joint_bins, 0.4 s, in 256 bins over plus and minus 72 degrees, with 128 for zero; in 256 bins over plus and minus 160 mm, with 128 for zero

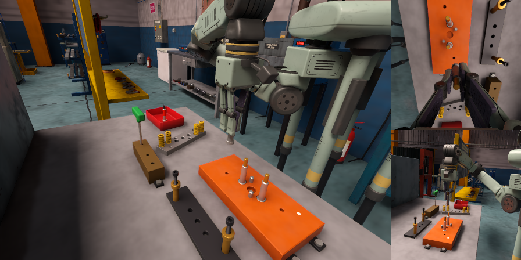R joints 7 116 -66 108 -57 102 -16, 448 330 180, 0 0 -100, 80 60 0, 12. Torso joints 601. Base. Camera 497 738 364, 8 -89 -45, -99 -10 3

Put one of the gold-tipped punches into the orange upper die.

111 128 124 127 126 126 144 0 128 128 128 128
